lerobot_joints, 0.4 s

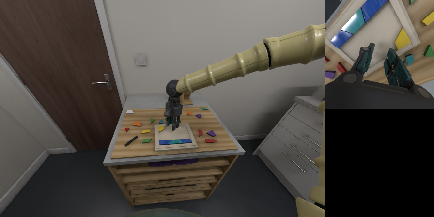R joints 135 27 48 118 -59 -60 -64, 617 -55 77, 0 -1 -100, 75 66 -1, 37. Torso joints 527. Base. Camera 138 0 532, 82 1 -58, 1 -100 0
{"j1.pos": 134.9, "j2.pos": 26.8, "j3.pos": 48.0, "j4.pos": 117.7, "j5.pos": -58.7, "j6.pos": -60.3, "j7.pos": -63.9, "grip.pos": 33, "t1.pos": 526.9, "forward.pos": 0.0, "left.pos": 0.0, "turn_left.pos": 0.0}

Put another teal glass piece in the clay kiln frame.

{"j1.pos": 125.3, "j2.pos": 22.2, "j3.pos": 55.8, "j4.pos": 104.8, "j5.pos": -60.8, "j6.pos": -66.1, "j7.pos": -99.4, "grip.pos": 33, "t1.pos": 526.3, "forward.pos": 0.0, "left.pos": 0.0, "turn_left.pos": 0.0}
